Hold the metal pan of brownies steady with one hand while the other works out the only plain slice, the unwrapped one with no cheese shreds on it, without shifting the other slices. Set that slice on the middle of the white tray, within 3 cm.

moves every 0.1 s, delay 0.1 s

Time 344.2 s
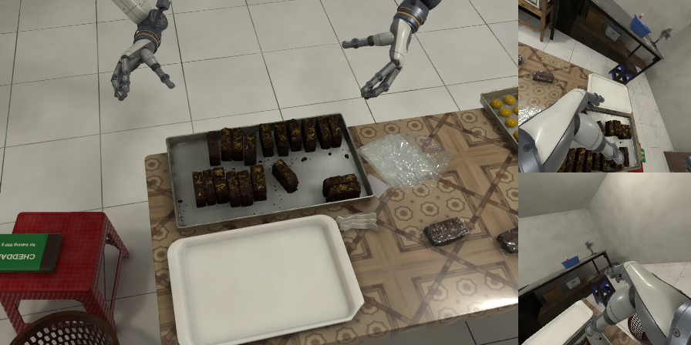C552 R439720485545530416423465446096t515488623i521606624m504606625r487607622l472604602e397668554 L554700478409538484471467590096t515512623i521394624m504394625r487393622l472396602e581697571

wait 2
Ri501500500r500489501l500498501
Ri502500500m501500500r500458494l502476507
Rm502500500r502436467l506446496
Rm502500500r503448447l507438468
Ri501500500r502476454l504461454
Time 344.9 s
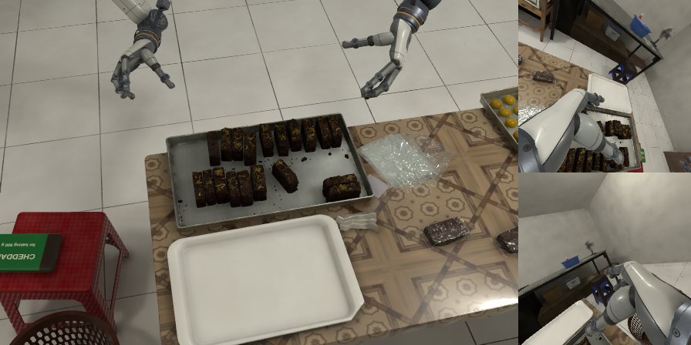C552 R439720485545530416423465446096t515488623i523605624m505606625r488551604l476565606e397668554 L554700478409538484471467590096t515512623i521394624m504394625r487393622l472396602e581697571

Rr501496475l502487462
Rr500500493l500501483
Lt500499500i500501500m500501500r500501500l500501500
R501500499500499500500r500500498l501500498 L500501500499501498500t500489501i500512501m500512500r500512500l500509505
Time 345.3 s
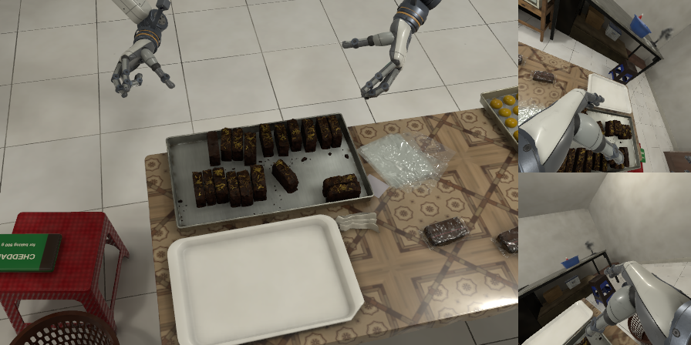C552 R439720485545530416423465446096t515488623i524605624m506606625r490540568l478539561e397668554 L554700478409538484471467590096t515512623i521394624m504394625r487393622l472396602e581697571

R503500497501498501500 L500502501496503496500i500513501l500508504
R506500495502496502500 L501504501493505493500t500485501i500513501m500512500r500512500
R508500494503494502500 L501506501491507491500t500487500i500512500m500512500r500512500l501510504
R509500494503493502500 L501508502490508489500t500487500i500512500m500512500r500512500l500513502
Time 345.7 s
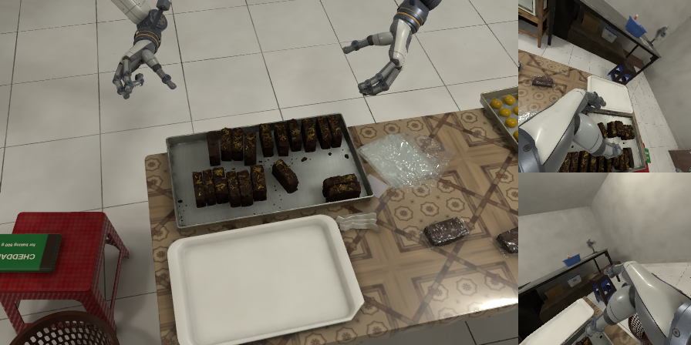C552 R441720483548532419426465442096t515488623i524605624m506606625r490540566l479539560e396667552 L555701479412544486473476593075t515498624i521409626m504407625r487406622l472406607e581697572

R509501494503492502500 L501508502489509489500t500488500i500510500m500512500r500512500l500513501
R509501494504492502500 L501507502489509489500t500489500i500510500m500512500r500512500l500510500
R508500494504493502500 L501507501489508488500t500496500i500502500m500501500r500506500l500503499
R508500495503493502500 L501508501489508488500t501486498i500508499m500503499r500505500l500503500
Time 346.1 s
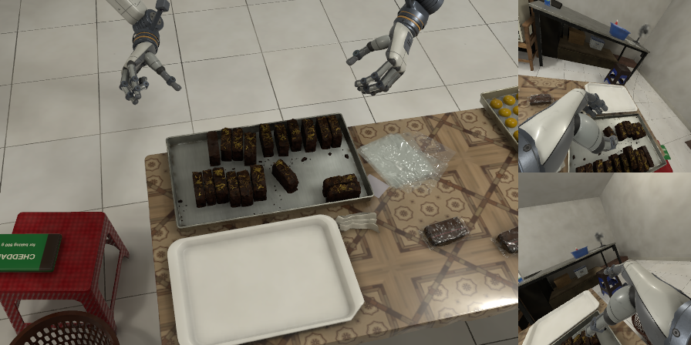C552 R445721481556538427435466432096t515488623i524605624m506606625r490540566l479539560e394664548 L555705480419557489483496599046t515484624i521423626m504422625r488422622l473421609e581697573

R508501496503493502500 L501508501489508489500t500498500i500503500m500503500
R509501496503493502500 L501507501489509489500t500493499i500507499m500505499r500502500
R508501496503493502500 L502507501489509489500t501484496i500511498m500509499
R507501496504493502500 L502507501489508488500t500503500i500499500m500501500
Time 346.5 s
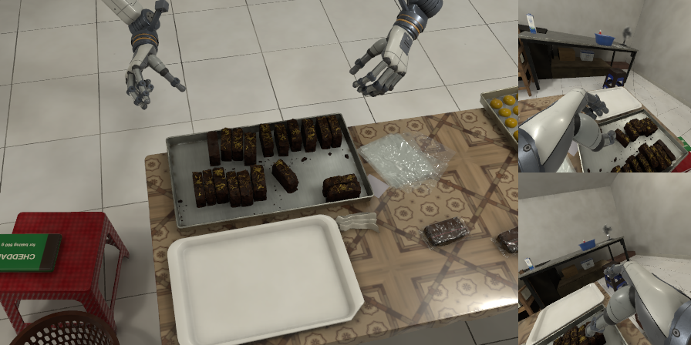C552 R449722480562543435443467424096t515488623i524605624m506606625r490540566l479539560e393661544 L556708480428568488497515599035t515477624i521428625m504425625r488425622l473423609e581696574

R508501497504493503500 L502507502489508488500
R508501497503493503500 L502507501490508489500
R507501497503493502500 L502508501490509489500
R506501498503493502500 L502508500489509489500
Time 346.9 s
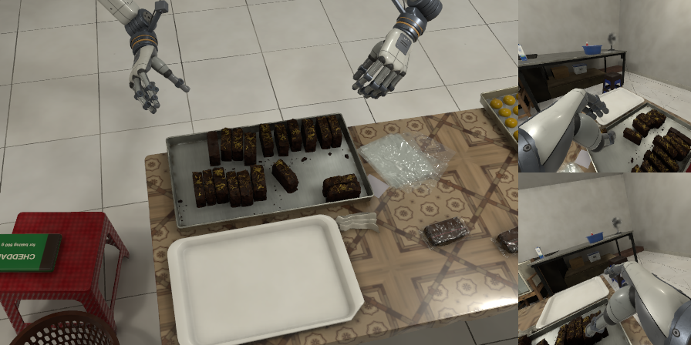C552 R452722479567549444453469417096t515488623i524605624m506606625r490540566l479539560e392658540 L557712480439578484513530595039t515480624i521427625m504426625r488425622l473423609e581696574

R506501499503493502500 L502507500489508489500
R507500499503492502500 L502507501489508488500
R507500499503492502500 L502507501489508488500
R506501499504493502500 L503507500489509489500
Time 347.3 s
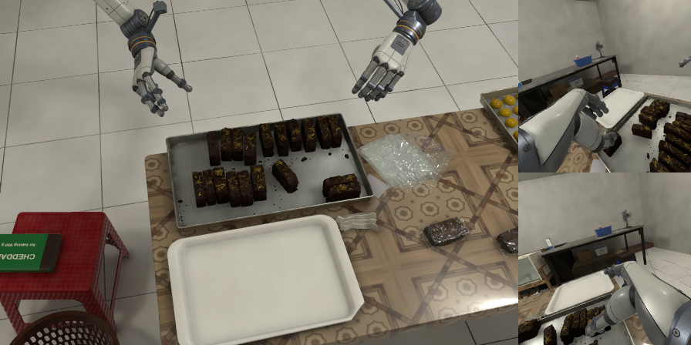C552 R455723478571553453462472412096t515488623i524605624m506606625r490540566l479539560e391656537 L559715480450584478529540587040t515481624i521426625m504426625r488425622l473423609e581696575

R505502499504493502500 L503507500489509489500
R505502500503493502500 L502507500489508488500
R505502500503493502500 L502507500489508489500
R504501500503493502500 L502507500489509489500
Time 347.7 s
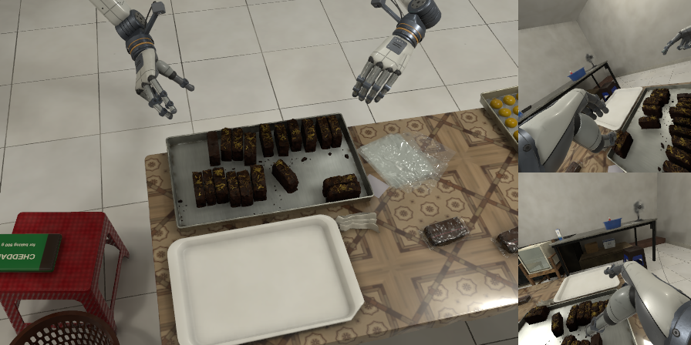C552 R458724479573557464473475407096t515488623i524605624m506606625r490540566l479539560e391653534 L560718480462587469547547575040t515481624i521426625m504426625r488425622l473423609e581696575

R504501501503493503500 L503507500490509489500
R504502501504493503500 L503507500490508488500
R504501501504493502500 L503506499489508488500
R503501502503492502500 L502506499489509489500
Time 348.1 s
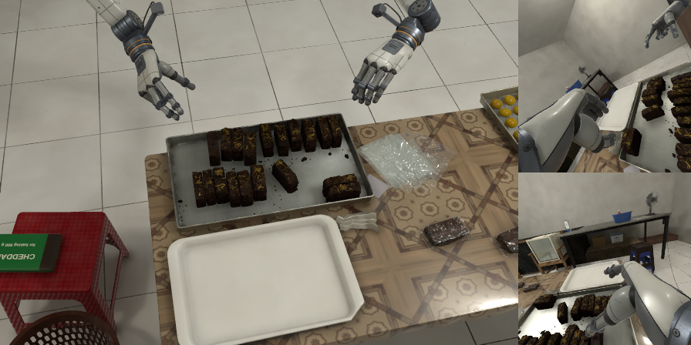C552 R460725479574562475484480403096t515488623i524605624m506606625r490540566l479539560e391650531 L562721479472587460564548560040t515481624i521426625m504426625r488425622l473423609e580697575

R503501502503492502500 L502506499489509489500
R502500502503493502500 L503506499489508488500
R502500503503493502500 L503506500489508489500
R503500503503493502500 L502506500489509489500
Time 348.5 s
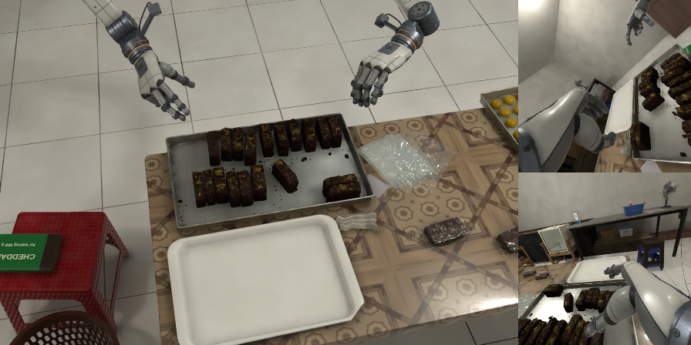C552 R461725481575565488497484401096t515488623i524605624m506606625r490540566l479539560e391645527 L563724478482583446580544541040t515481624i521426625m504426625r488425622l473423609e580697576

R502500503503493502500 L502506499489509488500
R502499503503494502500 L502505499490507490500
R501499503503495502500 L502504499492506492500
R501498503502496501500 L502503500495505494500
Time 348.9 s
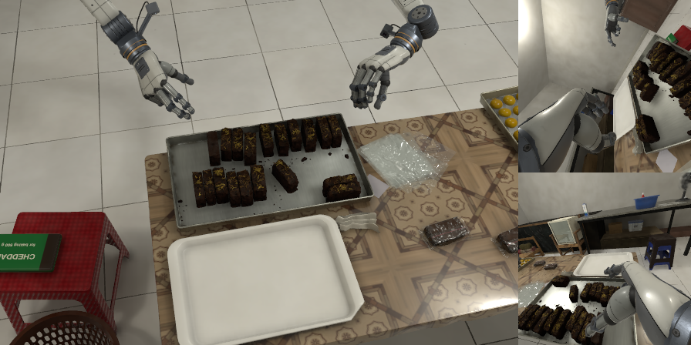C552 R462725483573568498507489401096t515488623i524605624m506606625r490540566l479539560e391642525 L564726478488576436590536525040t515481624i521426625m504426625r488425622l473423609e579697576

R501499502501497501500 L501502500496503495500
L500502500497502497500
L500501500
hold
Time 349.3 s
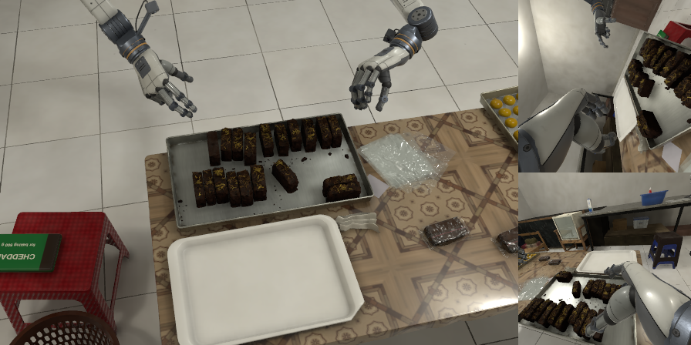C552 R462725484572569502511491401096t515488623i524605624m506606625r490540566l479539560e391641524 L565727478489573432593531518040t515481624i521426625m504426625r488425622l473423609e579697576

hold
hold
R500504501e500503499 L500504500e499505499
R500510501e500509499 L500510500e499511499
R500517500e500516500 L500517500e499517500
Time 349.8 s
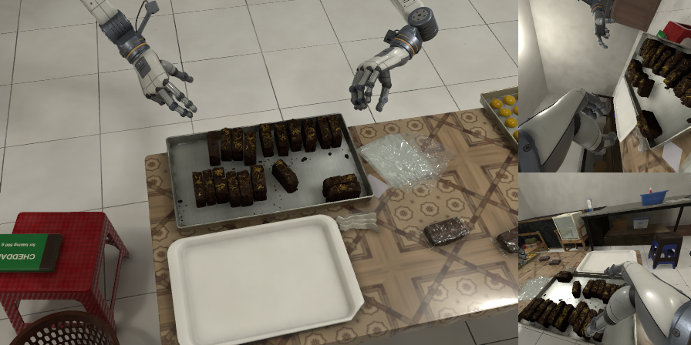C552 R462726484572569502511491401096t515488623i524605624m506606625r490540566l479539560e391643524 L565728477489573432593531518040t515481624i521426625m504426625r488425622l473423609e579699575

R500522500e499523503 L500522500e499520499
R500526500e499528505 L500526500e498522499
R500524499e499526504 L500524500e499522499
R500521500e500521501 L500521500e500521500
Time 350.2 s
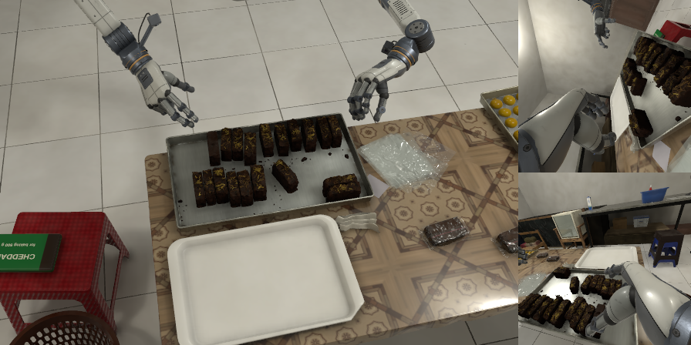C552 R462736484572569502511491401096t515488623i524605624m506606625r490540566l479539560e391654526 L565739477489573432593531519040t515481624i521426625m504426625r488425622l473423609e578709575

R500520499e500519499 L500520500e501521500
R500520500e500519498 L500520500e501521500
R500521501e500521500 L500521500e500521500
R500521500e500521500 L500521500e500521500
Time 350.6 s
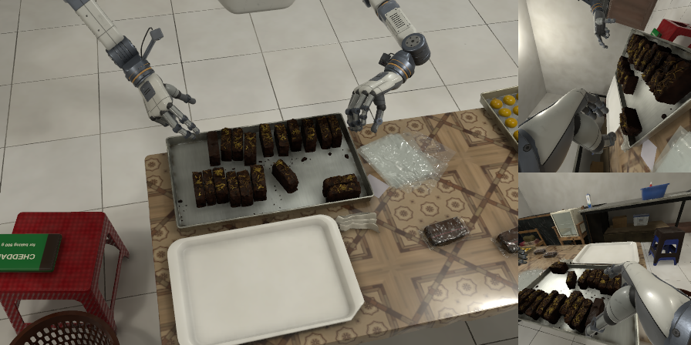C552 R462745484572569502511491401096t515488623i524605624m506606625r490540566l479539560e391663526 L565747477489573432593531519040t515481624i521426625m504426625r488425622l473423609e578718575

R500521500e500520499 L500520500e500521500
R500521500e500520499 L500520500e500520500
R500520500e500520501 L500521500e500520500
R500519500e500519500 L500520500e500520500
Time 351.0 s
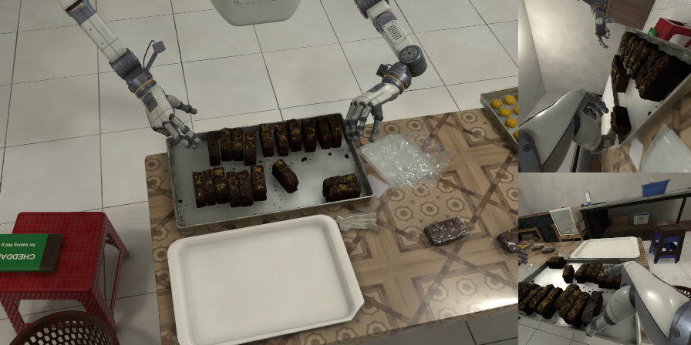C552 R462754484572569502511491401096t515488623i524605624m506606625r490540566l479539560e391672526 L565757477489573432593531519040t515481624i521426625m504426625r488425622l473423609e578727575

R500514499e501513495 L500515500e502519500
R500508500e501505493 L500507500e502513500
R500503500
hold
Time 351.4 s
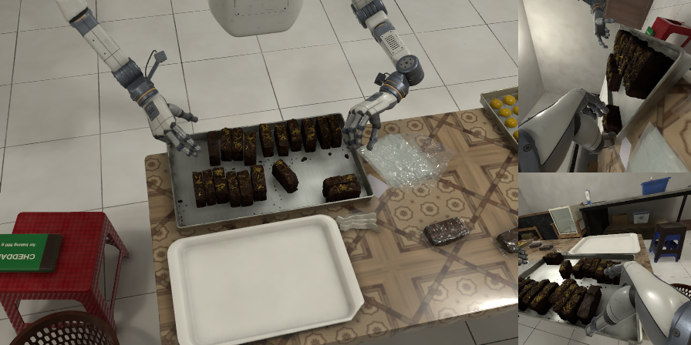C552 R462759484572569501511491401096t515488623i524605624m506606625r490540566l479539560e391676524 L565762477489573432593531518040t515481624i521426625m504426625r488425622l473423609e579732575

L500501500
hold
hold
R503501500t500505501i500494501m500495500 L501506499t500496500i500505500m500504500r500505500l500505500
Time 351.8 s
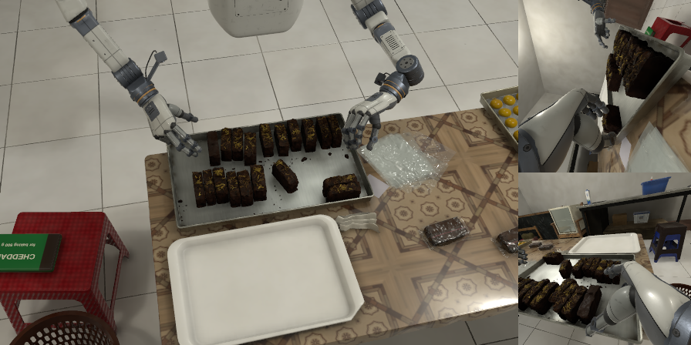C552 R462760484572569502511491401096t515488623i524605624m506606625r490540566l479539560e391676524 L565762477489573432593531519040t515481624i521426625m504426625r488425622l473423609e579732575

R507502500 L502513499
R510503500m500495500 L502517499i500505500m500504500r500505500
R512504500t500505501i500498500m500499500 L501518498t500497500i500505500m500504500r500505500l500505500
R514505500t500501500i500501500m500498500 L500517499t500497500i500505500m500504500r500505500l500505500
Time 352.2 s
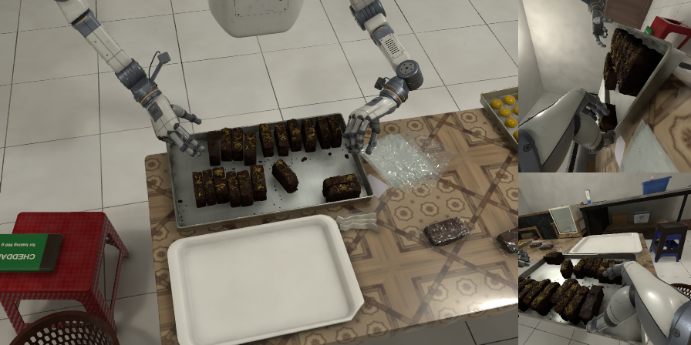C552 R465760484572569502511491401093t515493624i524599625m506602625r490540566l479539560e391679526 L566766477489573432593531518032t515477624i521431625m504430625r488430622l473428609e578733574

R514506500i500501500 L500515500i500505500m500504500r500505500l500505500
R511509501t500499500 L500512500t499497500i500505500m500504500r500505500l500505500
R509511501 L501508500t499497500i500505500m500504500r500505500l500505500
R506511501 L502505500t500497500i500505500m500504500r500505500l500505500
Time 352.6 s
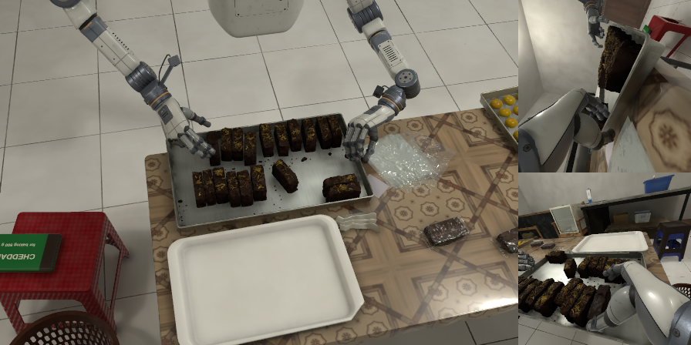C552 R471764484572569502511491401091t515494624i524600625m506600625r490540566l479539560e391691534 L566773477489573432593531519023t515474624i521438625m504435625r488437622l472435609e576735573

R504510500 L502502500t500496500i500505500m500505500r500505500l500505500
R502507497 Li500505500m500504500r500505500l500505500
R502504494 L501500500t500496500i500505500m500505500r500505500l500505500
R501505494501500500500 Lt500496500i500501499m500505500r500505500l500506500
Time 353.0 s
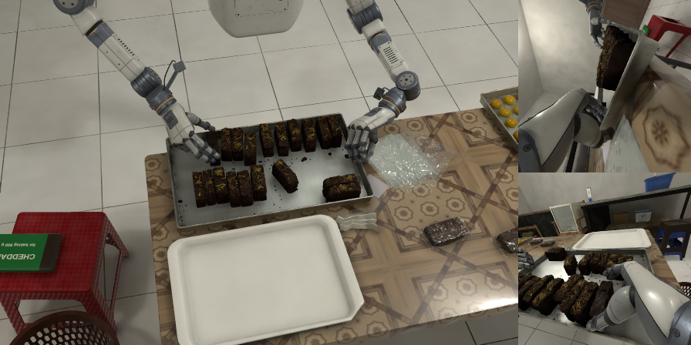C552 R473767483572569501511491401091t515494624i524600625m506600625r490540566l479539560e393696536 L566774477489573432593531518014t515470624i521443626m504440625r488443622l472441609e576735572

R500506496 Lt500496500i500500499m499500500r500506500l500505500
R500507497 Lt500496500m500499499
R500508498 Lt500496500m500499499
R500507500 Lt500496500i499500500
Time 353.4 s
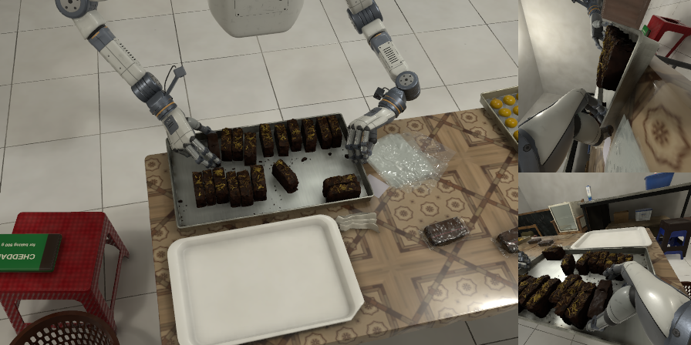C552 R473770482572569502511492401091t515493624i524600625m506600625r490540566l479539560e394699536 L566774477489573432593531518010t515465624i521442625m504440625r488449622l472446609e576735572

R500506500 Lt500496500i499500500
Lt500496500i500501500
Lt500496500i501500500
Lt500496500
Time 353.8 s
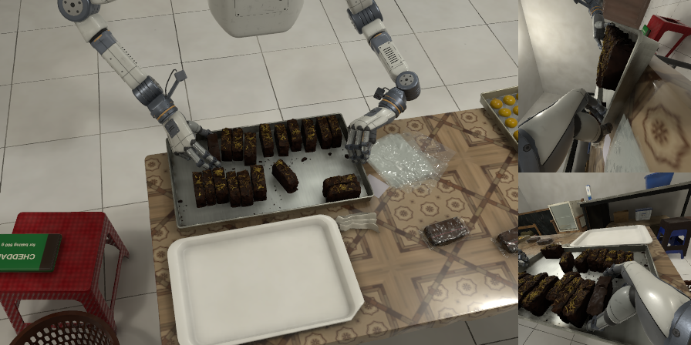C552 R473772481572569502511491401091t515493624i524600625m506600625r490540566l479539560e394700536 L566774477489573432593531519006t515461624i520442626m504439625r488449622l472447609e576735572

Lt499500500i500502500r500497500l500498500
Rt500506500i500494500m500495500 Lt500497499i499504499m500502500
Rt500510500i500490500 Lt500495497i499505498m500502499
Rt500505500i500495500m500495500 Lt501496498
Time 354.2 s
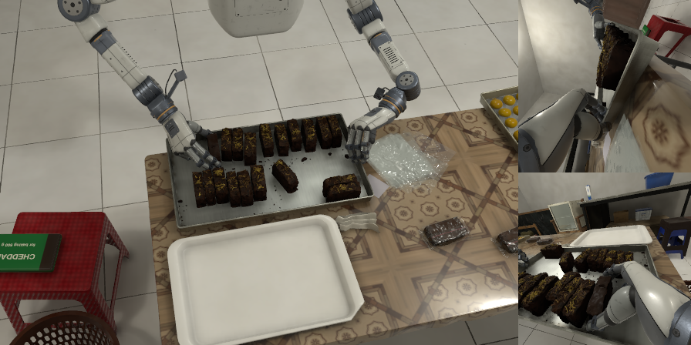C552 R473772481572569502511491401085t515496625i524597626m506597625r490540566l479539560e394700536 L566774477489573432593531518002t515458624i521442626m504440625r488447622l472445609e576735572

Rt500504500i500496500m500495500
Rt500503500i500497500m500495500 Lt501496499
Rt500505500i500498500m500499500l500500499 Li500504499
Rt500505500i500498500m500499500r500501498l500500498 Lt501495499
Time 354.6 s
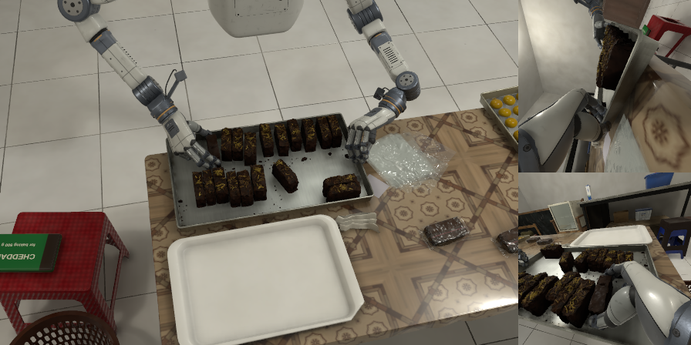C552 R473772481572569502511491401075t515502624i524591625m506592625r490540566l479539560e394700536 L566774477489573432593531518001t515457623i521443625m504440625r488446622l472445609e576735572

R500498500t500505500i500497500m500499500r500500497l500500497 Lm500502499
R500496500t500505500m500498500r500500497 Li500505498
R499491500i500497500m500497500r500500497l500501498 Lm500503499
R499486499t500504500i500497500m500497500l500501498
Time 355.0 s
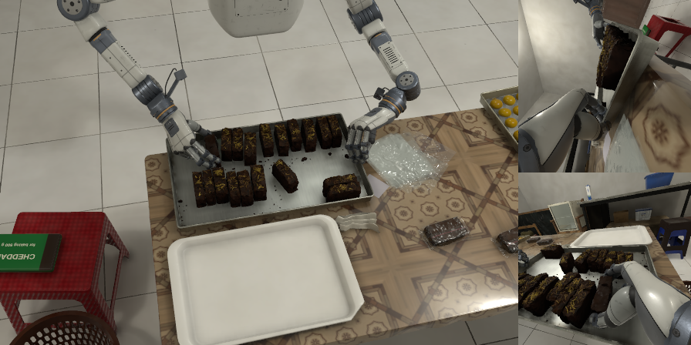C552 R473770481572569502511491401071t515505624i524589625m506592625r490540563l479539557e394698536 L566774477489573432593531519001t515457623i521443625m504440625r488446622l472445609e576735572

R498481499r500501498 Lt500495498i500505499
R498477500r500501500
R498474500t500502500l500500501
R498475499r500500501
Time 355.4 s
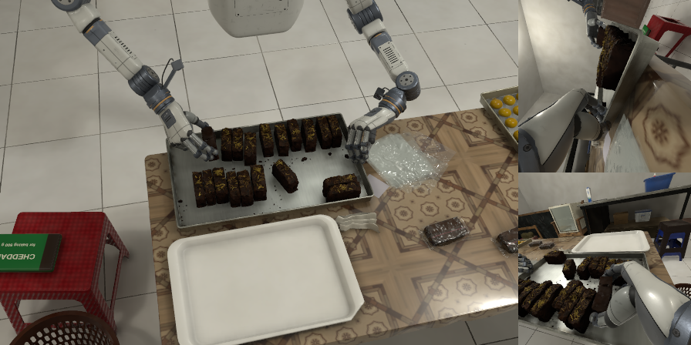C552 R472760481572569502511492401069t515506624i524588625m506591625r490541562l478540555e391688532 L566774477489573432593531518001t515457623i521443625m504440625r488446622l472445609e576735572

R499479499r500500502l501500502
R500484500t500501500
R500491500
R500497500r500500501l500499501
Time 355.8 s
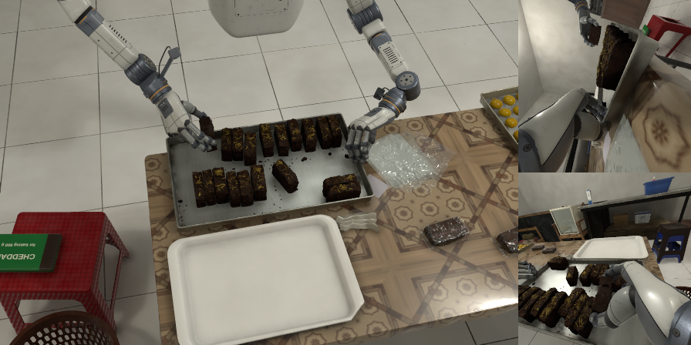C552 R471754481572569502511492401069t515505624i524588625m506591625r490541564l479540557e391678525 L566774477489573432593531518001t515457623i521443625m504440625r488446622l472445609e576735572

hold
hold
R502500493500499500500r500500501
R505500484500497500500
R508501475499495500500
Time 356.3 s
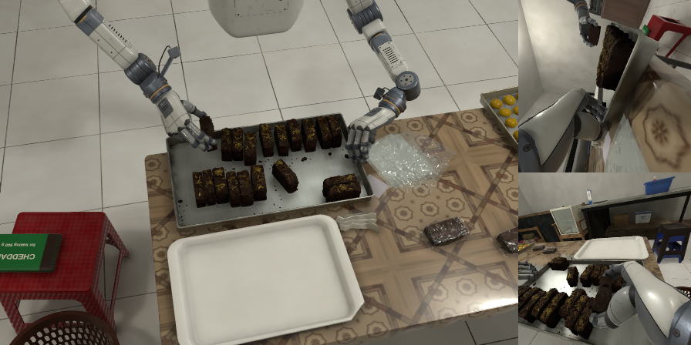C552 R472754479572569503512492401069t515505624i524588625m506591625r490540565l479539558e391681527 L566774477489573432593531518001t515457623i521443625m504440625r488446622l472445609e576735572

R511500469499493500500l500500501e507545514
R515500461500492500500e514551500
R517500455500492500500e523553487
R518500452500492500500
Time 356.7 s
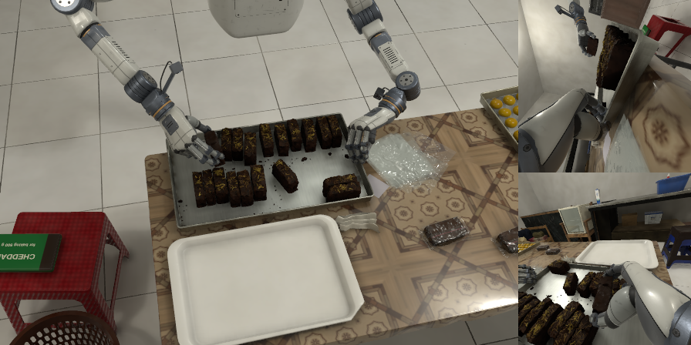C552 R478754465572569511523491403069t515505624i524588625m506591625r490541565l479539559e397703529 L566774477489573432593531519001t515457623i521443625m504440625r488446622l472445609e576735573

R518500453500494501500 Lt501494498i499506498
R518500453500496501500 Lt501493497
R518500453499497501500
R518500453499500502500 Lm501503499r500501500
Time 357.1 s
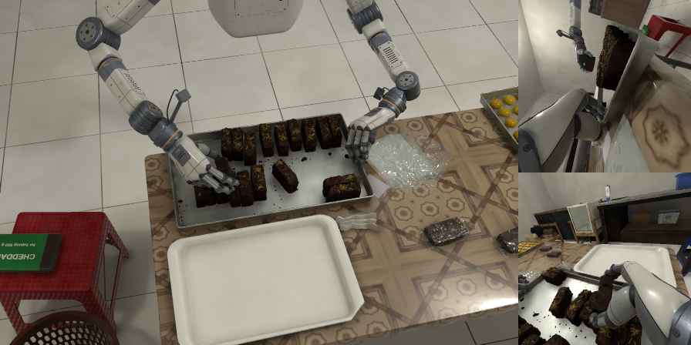C552 R485754444570569517531492405069t515505624i524588625m506591625r490541565l478539559e412717514 L566774477489573432593531519000t515457623i521443625m504440625r488446622l472445609e576735573

R518499454 Li500507498
R517499454499505502500
R517500454499508503500 Lm500503499
R517500453499510504500
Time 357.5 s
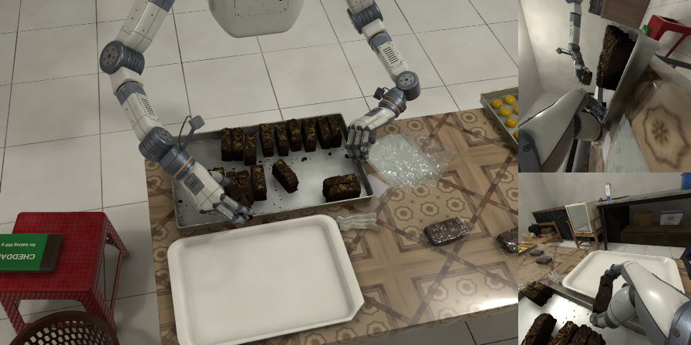C552 R493753424569571515528492404069t515505624i524588625m506591625r490541565l478539559e427718499 L566774477489573432593531519000t515457623i521443626m505440625r488447622l472445609e576735572

R517501454499512504500
R517502455498515504500
R516506457498517505500
R512517465499517505500
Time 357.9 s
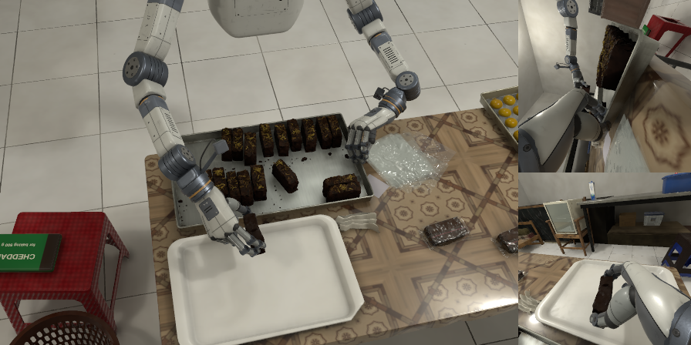C552 R501754404566575502511492401069t515505624i524588625m506591625r490541565l478539559e444714488 L566774477489573432593531519000t515457623i521443626m504440625r488447622l472445609e576735572

R508528476499517505500
R504530487499516504500
R501525496498512503500
R499521500499507502500
